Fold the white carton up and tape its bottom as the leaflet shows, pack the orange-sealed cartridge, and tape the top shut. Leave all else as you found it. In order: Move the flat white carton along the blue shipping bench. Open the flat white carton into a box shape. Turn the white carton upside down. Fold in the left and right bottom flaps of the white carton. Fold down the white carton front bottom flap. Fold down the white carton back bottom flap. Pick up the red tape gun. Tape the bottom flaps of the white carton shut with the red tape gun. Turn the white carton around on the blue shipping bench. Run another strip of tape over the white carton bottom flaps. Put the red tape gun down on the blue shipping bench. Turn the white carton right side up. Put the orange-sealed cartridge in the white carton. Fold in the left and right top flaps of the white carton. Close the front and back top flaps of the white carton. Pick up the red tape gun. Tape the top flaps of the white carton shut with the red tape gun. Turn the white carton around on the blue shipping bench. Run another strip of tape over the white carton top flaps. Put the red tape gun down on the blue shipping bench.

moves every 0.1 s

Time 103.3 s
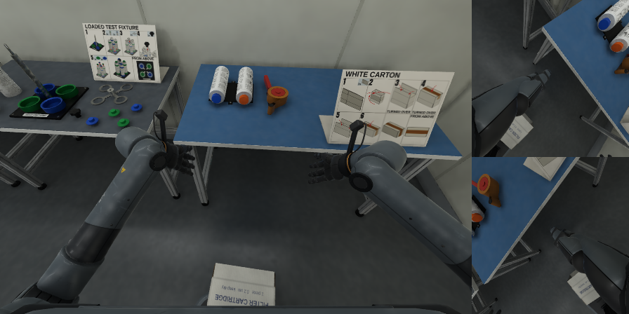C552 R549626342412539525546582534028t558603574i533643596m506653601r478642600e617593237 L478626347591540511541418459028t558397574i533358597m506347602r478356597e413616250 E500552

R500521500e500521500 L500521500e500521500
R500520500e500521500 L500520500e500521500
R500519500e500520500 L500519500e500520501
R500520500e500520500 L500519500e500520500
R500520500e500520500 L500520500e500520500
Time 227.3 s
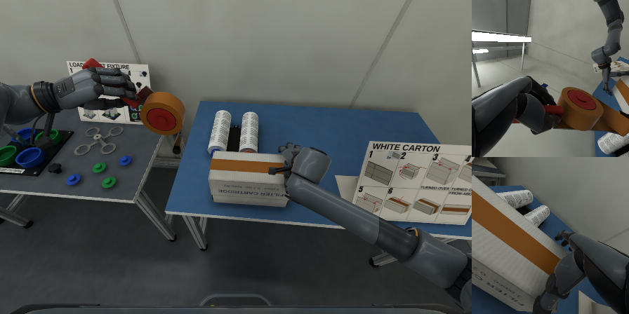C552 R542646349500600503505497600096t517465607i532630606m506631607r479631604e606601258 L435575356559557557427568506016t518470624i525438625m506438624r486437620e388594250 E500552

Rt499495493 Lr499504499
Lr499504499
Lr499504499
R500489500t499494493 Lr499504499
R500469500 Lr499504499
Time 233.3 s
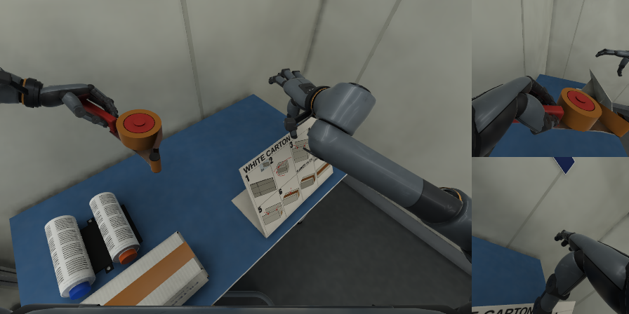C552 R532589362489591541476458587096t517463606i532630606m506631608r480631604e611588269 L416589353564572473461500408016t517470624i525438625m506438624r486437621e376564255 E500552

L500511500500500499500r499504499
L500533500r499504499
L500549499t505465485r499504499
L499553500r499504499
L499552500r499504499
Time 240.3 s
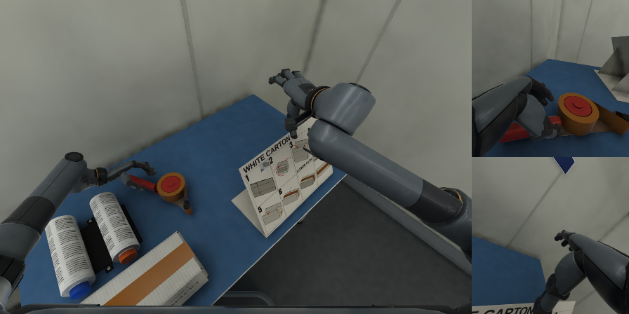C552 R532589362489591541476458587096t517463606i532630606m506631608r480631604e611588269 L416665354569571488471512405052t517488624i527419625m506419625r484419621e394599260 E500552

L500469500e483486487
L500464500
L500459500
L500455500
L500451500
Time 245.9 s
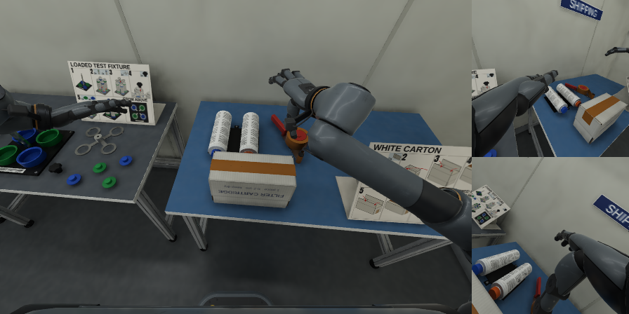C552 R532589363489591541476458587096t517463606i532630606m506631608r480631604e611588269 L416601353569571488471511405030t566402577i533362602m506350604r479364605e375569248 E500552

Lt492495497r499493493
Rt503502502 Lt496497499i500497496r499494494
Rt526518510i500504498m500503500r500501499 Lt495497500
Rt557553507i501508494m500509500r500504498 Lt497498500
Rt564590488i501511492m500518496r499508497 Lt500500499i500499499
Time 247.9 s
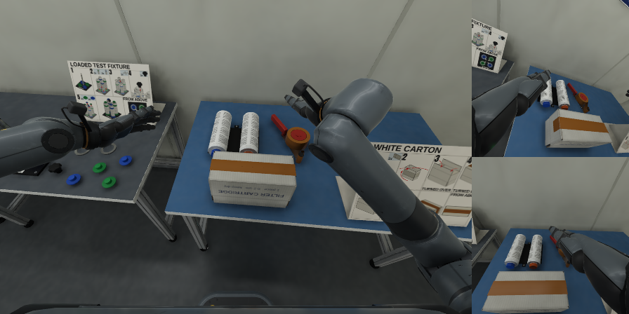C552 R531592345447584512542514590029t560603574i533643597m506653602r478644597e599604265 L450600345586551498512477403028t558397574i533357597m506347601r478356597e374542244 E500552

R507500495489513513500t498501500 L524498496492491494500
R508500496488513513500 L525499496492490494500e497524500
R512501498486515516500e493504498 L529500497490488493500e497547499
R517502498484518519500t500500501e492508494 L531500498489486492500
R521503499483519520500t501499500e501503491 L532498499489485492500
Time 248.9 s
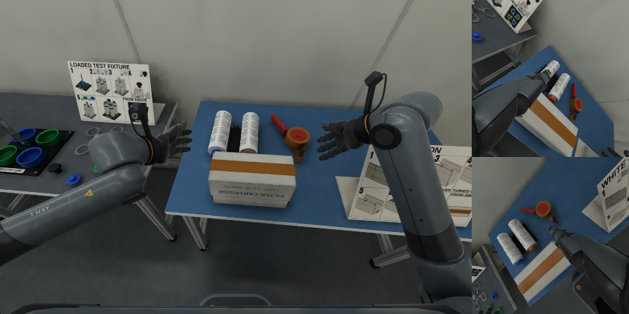C552 R548600343412542524548578540028t559603574i533643597m506653602r478644597e597612247 L480603343592531524538442428028t558397574i533357597m506347601r478356597e381585249 E500552

R502547485520503503500 L504546492511497497500
R498556483527501499500 L501555491515499498500
R497561483529500498500t498500500 L500560491517500498500
R497554486525500498500 L500552492514500499500
R499530493514501498500e486495471 L500529495507500500500
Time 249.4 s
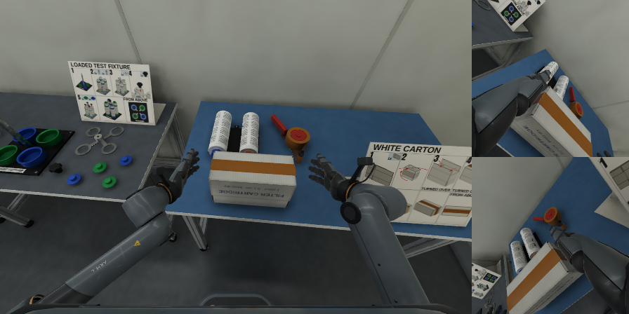C552 R548628337413526541548554569028t558603574i533643597m506653602r478644597e583615209 L482630340593519533538461416028t558397574i533357597m506347601r478356597e399608228 E500552

L499509499502500500500
R499501501
L499501501
L500500500
Rt500501500
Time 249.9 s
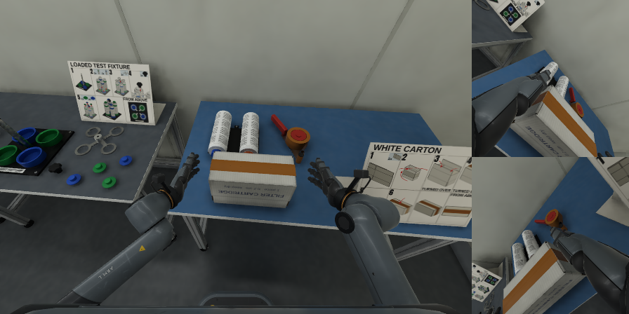C552 R548630336413526543549551570028t557603574i533643597m506653602r478644597e582614207 L481633339593519533538462416028t558397574i533357597m506347601r478356597e401609226 E500552

R499499499
L501500500
hold
Rt501500500
hold
R500501500501500500500 L500501500
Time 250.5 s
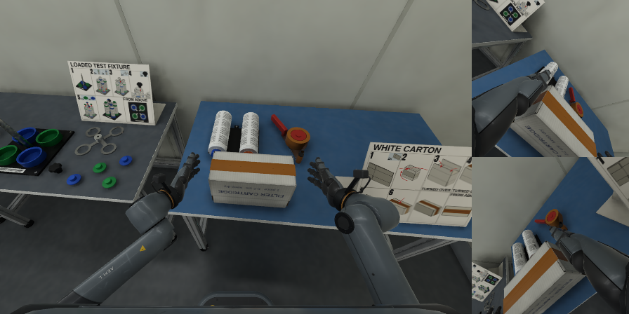C552 R548630336413526543549551570028t560603574i533643597m506653602r478644597e582614207 L482633339593519533538462416028t558397574i533357597m506347601r478356597e401609226 E500552

R494516497510500500500t497501500 L504514498506500500500
R487534493520500499500 L510530495513500499500
R485542490525500498500 L515538493516501498500
R486543491526501498500t501500500 L516538493516501498500
R488536495520502499500t501499500 L516531495512500499500
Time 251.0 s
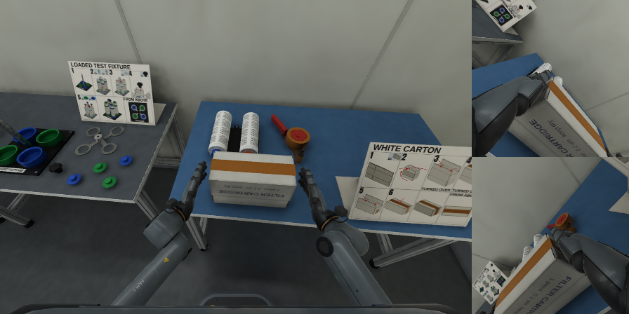C552 R541646333413511549550522584027t557604574i533643597m506653602r478644597e586611204 L487647338593509535536481409028t558397574i533357597m506347601r478356597e423619218 E500552

R489525498512501499500 L516520497507499499500
R485512500506500499500t501500500 L515510498503500500500
R483504500t498501500 L513503498501500500500
R484500500 L514500498
R483499500r500499501 L517500498t498499500
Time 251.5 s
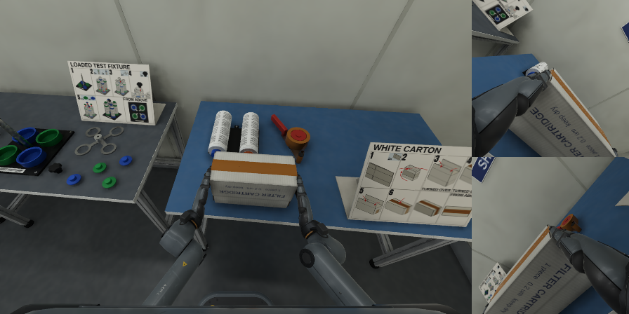C552 R536652333415506552552511585030t560603573i534644595m506654600r478645596e586613208 L493652336593506537538488408029t558397574i533356595m506346600r478355596e435621215 E500552

R483500501t499500501 L518500498m500501502
Ri500498503m500498502r500498502 Lt500500501i500502502
Rt500499501i500497503r500497503 Lt499500501i500502503m500502503r500502503
R484500501i500497503m500497502 Li500503503m500502502
R484499501498496499500t501499501i499496504m500497503r500497504 L516499499t500500501m500503503
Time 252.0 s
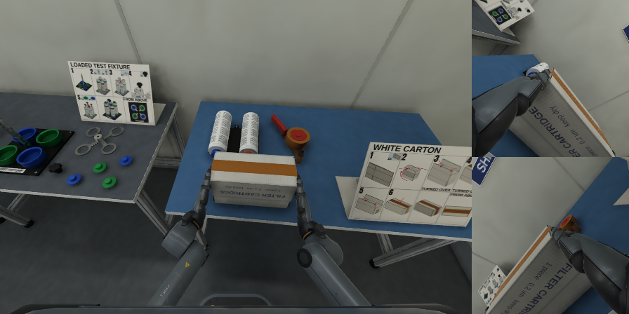C552 R535652333416504554554512583029t555604573i534645594m506655599r478646594e584614208 L494652336592505539540487409029t558396573i533356595m506346600r478354595e437621215 E500552

R482488504491496500500i499496505m500497504 L516488502493504502500t499500502i500502502m500503503r500503503
R482474507483495500500t501499502m500497503e441510482 L516473506484504502500t500501502i500503504m500503504r500503503
R482470507478495500500t503498502r501495506e438510491 L516469507480504502500e447494531
R483475508477495500500t504497502i499495506m500495505e458510506 L516473507479504503500t499501502m500503504r500503504e445490545
R500504500504500500500m500494506r501494507e509499501 L500504499504500500500t500501502e510502494
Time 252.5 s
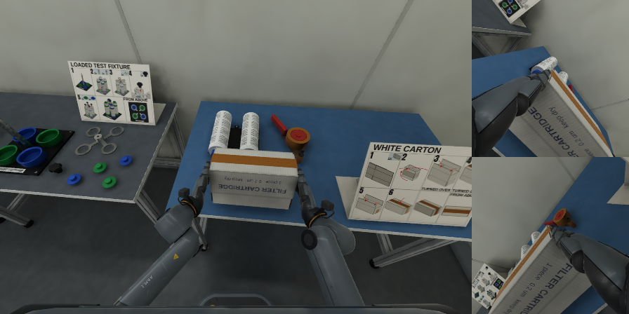C552 R536641336416517551553537576028t556604574i534644595m506654599r478646595e563617202 L494642340592517537540462417028t558396574i533357596m506346601r478355596e419618224 E500552

R501514497i499495506m500496506r501494507 Lm500503503r500504504e533506477
Rt504498501m500498503 Lr500502501
Rt501500499i500498502 Lt501500500i500500499m500501500r500501500
Rt501500499 Lr500501501
R494501501500498499500t499501499 L499501501501502499500t501500500m500501500r500503503
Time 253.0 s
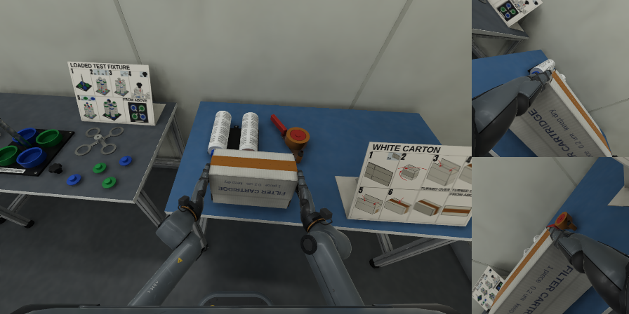C552 R536645334417511554555527579028t560602575i533642598m506652602r478643598e567616201 L493646339591512539541472413028t559398575i533358597m506348602r478356597e427620217 E500552

R500507497504497499500i500498501 L498506498505503500500t501500500m500501501r500503503
R506513493508496499500t500501499i500499501r500497503 L496511494509505500500m500502502
R510516492509496498500t498501499m500501500r500498502 L493514493511505500500i500499500r500503503
R510516494508496497500m500501499 L490514495510504500500t499499499m500499500r500502503
R506511496505497498500i500501498m500501499r500502497 L491510498506503500500t498499499r500499499
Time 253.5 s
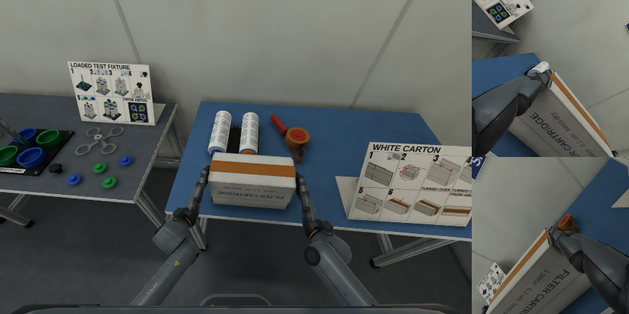C552 R538651332414508551551514585027t558603574i533641599m506653602r479641601e588611207 L489651336594507535535486407028t560398575i533357596m506349603r478359600e428620217 E500552

R502503499502499500500i500502498m500502498r500503497 Lm500498498r500497498
Rm500503497r500503497 Li500500499r500497497
R500499499r500502498 L500500499
Rm500502497 Li500500499
hold
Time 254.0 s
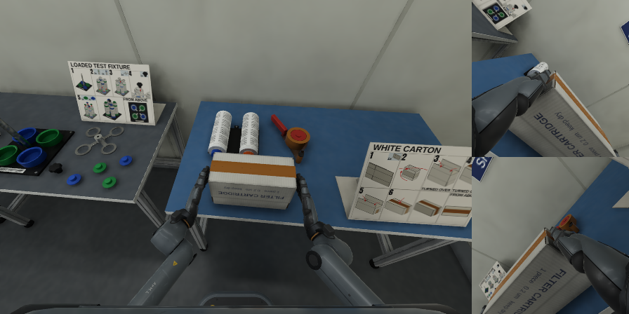C552 R539652331414507550551513585028t558603574i533643597m506654601r478644597e592610209 L488652336594506533534487407028t558397574i533357596m506347601r478356597e427620217 E500552

R500500501m500499500
R500501501m500499501 L500501501
hold
L500500500
hold
hold
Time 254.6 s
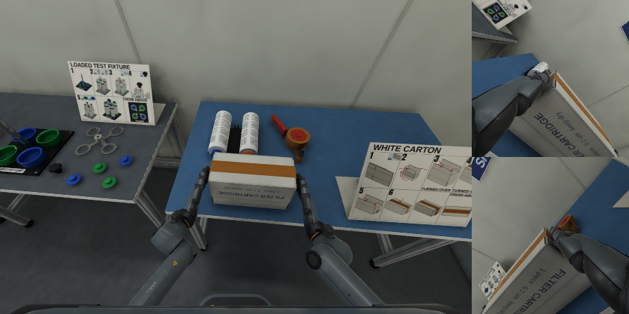C552 R539653331414507550551513585028t558603574i533643597m506653601r478644597e592610209 L488653336594506534534487407028t558397574i533357596m506347601r478356597e427620217 E500552

R498499499 L505499498500499500500
R495498499500501500500 L511499497
R492499500 L513499497500499500500
R489500500 L512499498
R487501501 L512500499
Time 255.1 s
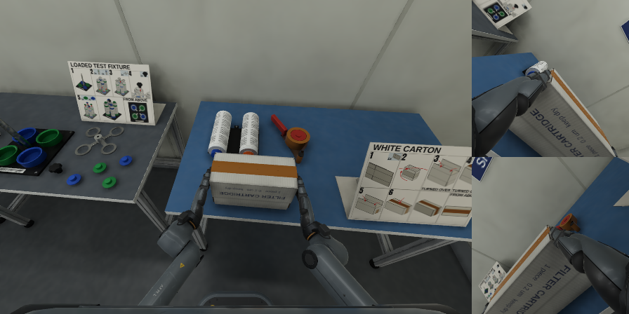C552 R536652331414507551551513585028t558603574i533643596m506653601r478644597e587612207 L493652335593506535536487407029t558397574i533357596m506347601r478356597e432621216 E500552

R486500501i500499501 L513500499t501500500i500501502
R487500500t500500501 L513500498i500501502m500502502
Rm500498502r500499502 Lt499500501r500502502
Ri500498503m500498503r500498502 Lt500500501i500502503m500502503r500502503
R488501501t500499501i500497503m500497503 L512500499r500503503
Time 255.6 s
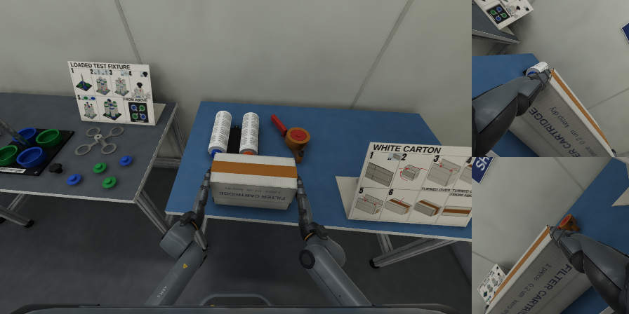C552 R535652331416506553553513584029t559603573i534644594m506654600r478646596e585613206 L493652335593505537538487408029t558396573i534356595m506346599r478354595e435621215 E500552

R488500502499497499500r500499501 L512499499t500501501i500502502
R487493503495497500500t499499502i500497503m500497503r500498503 L511492501495503501500t500501502m500503504r500502503
R487484504490497500500t499500502 L511483503490503501500t499501502i500502502r500503504
R487480505487496500500i500497504m500497504 L511479504488503502500i500503503
R487480505486496500500t500500501r500499501 L512478504488504502500m500502502r500502502
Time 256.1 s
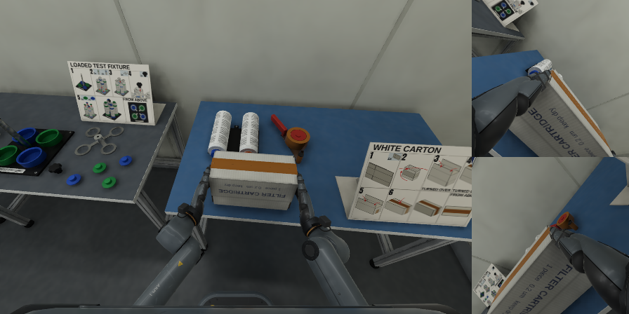C552 R535647333415511552553524581029t558603574i533644595m506654600r478646596e571615201 L493647337592510537538475411029t557397574i533357596m506346601r478355596e427620216 E500552

R488483506486497500500t501499501m500496505r500498502e466507503 L513481505487504502500i500503503
R489485508485497500500i500496504e482507510 L513483506486504502500r500503503
R490487509483496501500e494509516 L513485507484504502500m500503503r500504504
R489489510483496501500r500497503e504510521 L513487507483504502500i500503503m500504504
R489490511483496501500t501500500i500496504e513510526 L512488507483504502500i500503504r501504505
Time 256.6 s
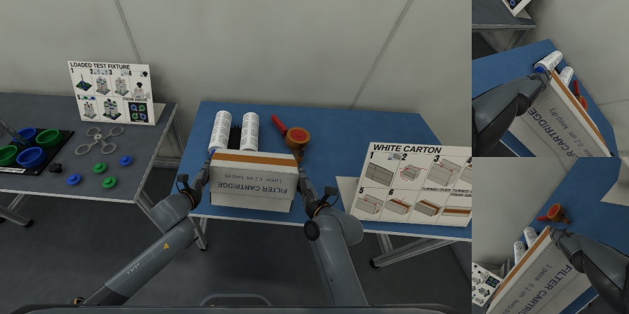C552 R536639336415524548553548570029t558603575i533643596m506654601r478645596e561618204 L493640341592523532539451422029t557397575i533357596m506347601r478355596e409615231 E500552

R489491511483496502500m500496504r500497503e520509530 L512489507483504502500
R490491511483496502500i499496505e524509534 L513490508483504502500t501500500r501505505
R490493512482496502500t499500500e520508538 L513492509483504501500m500504504
R490495512482496502500t501500500e512507540 L512494509483504500500m500504504r501505505
R490497513483496503500m500496505e508506541 L511495509482504500500m500504505
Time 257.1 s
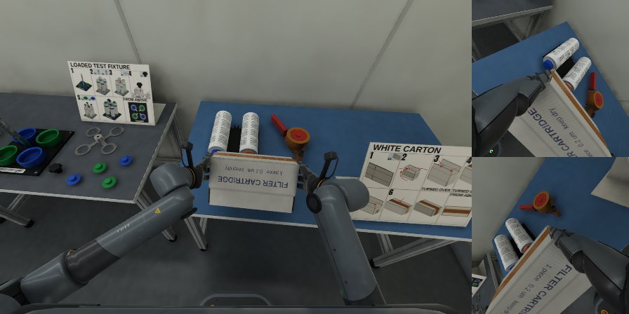C552 R536636341415536538552570550028t557603574i533643596m506653601r478644597e569622221 L494637345591535522541430442028t559397574i533357597m506347601r478355596e401609252 E500552

R490500513483497503500 L511497510482504500500i500502503r501505506
R490501513482497503500 L512499510483504500500
R491503513482496504500 L512501510483504499500
R491505513483496505500m500496504r500497503 L512503510482503499500i499505505
R491507513483497504500t501499501m500497503 L512505510483503499500i500503502r501506506
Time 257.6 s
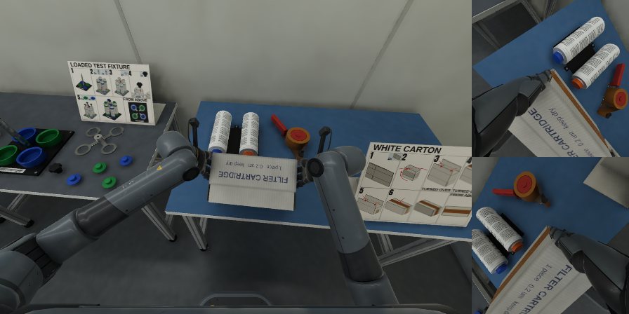C552 R536638347414543526549583527028t558604574i533643596m506653601r478644597e571623241 L495638351590543509543417465029t559397574i533357597m506347601r478355596e404603269 E500552

R491508513482497504500 L512506511483503498500i499505505r501506507
R491509512483497505500m500496504r501496504 L512508511483503498500i500503502
R491510512484498505500 L512509510483502498500
R491511511485498504500r501496504 L512510508485502498500t500500499
R490512510487498504500r501496505 L512511507488502497500i499504503
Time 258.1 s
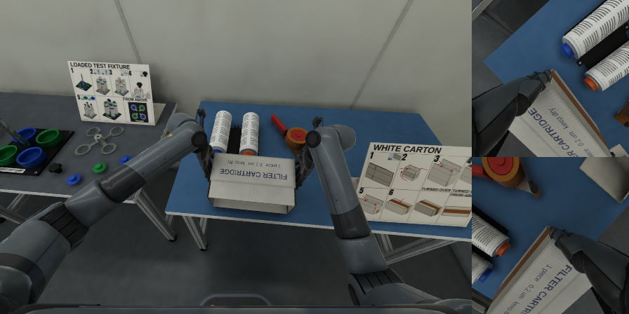C552 R537644353412547510547588496028t558603574i533643597m506653602r478643597e571620259 L495644357588547493546412495028t558397574i533358596m506347601r478355596e413600283 E500552

R490514508490498504500 L512512506491501497500t499500500i499503503
R490515506493498505500 L511512505493501497500
R491515505494499505500r500497503 L512513503494501496500t502500501m500505505
R492514504495499504500t499500500r500498503 L510512503495501496500i499503504
R499508502 L502507502t501500500
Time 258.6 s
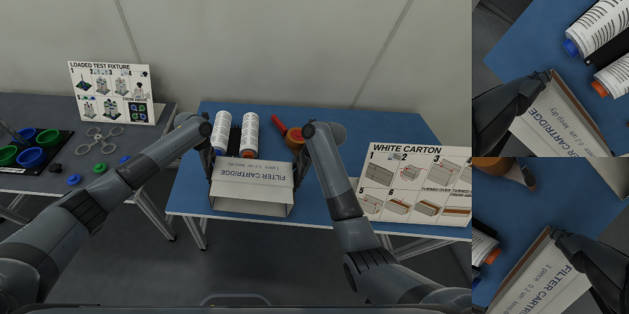C552 R537652356411546503545588484028t558603574i533643597m506652602r478644598e570617267 L496652361588546485547412507028t558397574i533358596m506347601r478355597e421598289 E500552

R508503499 L492501501i500502504r501506506
R515500496503500502500 L486499499503500497500t500501500i499503504m500504505e486500493
R517499493507500501500i500499500m500501500r500502498 L483498497507500497500t499500500i500499499m500501501r501504503
R511497488515500500500t501500500i500502497m500503497r500503497 L486497491515499497500i500498497m500497497r500497496
R504495483523500498500i500504496m500503497r500503496 L491496484523499497500m500496496r499495495
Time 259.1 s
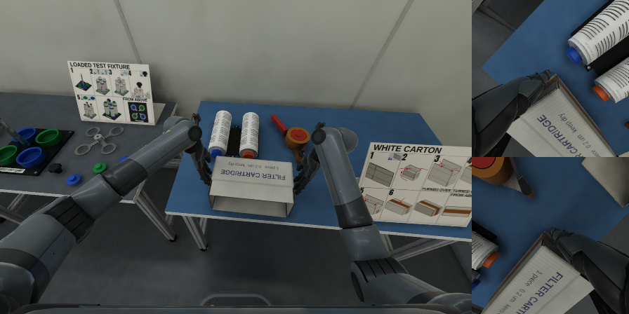C552 R543652353411544507544590494026t558603574i533639600m506651604r478643599e573619259 L489652359589544490544410497026t558397574i533359598m506351605r479362602e413599282 E500552

R500495479527500497500r500503496e503512442 L494495480527500497500i500498498m500496496
R499497479528500498500r500501499 L496497479528500497500r500497497
R500502480529500498500m500500499r500499500 L497501481529500497500r500499499
R500505482528500498500 L497504483529500496500
R500507483528500498500e495495445 L497507483528500496500
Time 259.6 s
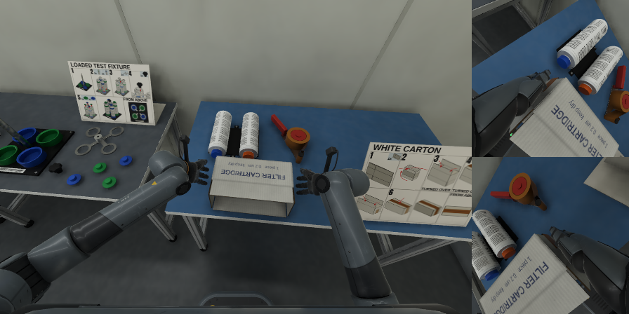C552 R544651345413540528548580536028t559603574i533643596m506652602r478644597e572623228 L487651351591540510540420455028t558397574i533357596m506347601r478356597e401606257 E500552

R500508483528500498500e497491449 L497509483528499496500
R500511484529500498500e497489457 L498511484529499496500
R500513486529500498500e503489467 L498514486529500497500
R501516488529500498500e519487478 L497517488529500497500
R502516492526500498500e539485494 L498517491526499496500
